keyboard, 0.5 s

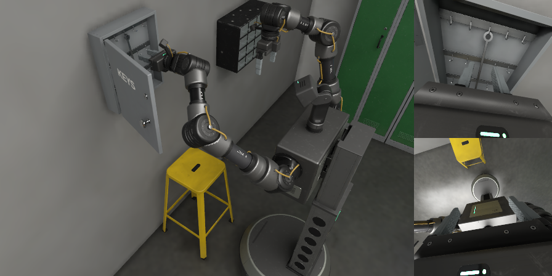R 237 707 1160, 0 100 0, 59 0 81, 110. L -251 666 1173, -81 10 58, 58 0 81, 40. Camera 2110, 0 70 72, 100 0 0

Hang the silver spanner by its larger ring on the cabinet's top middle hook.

L> d36 r2 s26 i3 j4
